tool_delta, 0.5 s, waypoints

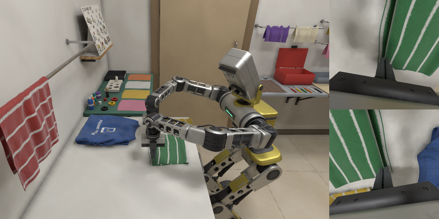R -55 713 1017, 0 100 0, -100 0 -4, 2. L -42 713 821, 0 100 0, 100 0 3, 2. Base. Camera 1526, 1 48 88, 100 -2 0

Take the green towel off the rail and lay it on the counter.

R499504505501499500498 L500497506500500500498 B500500500
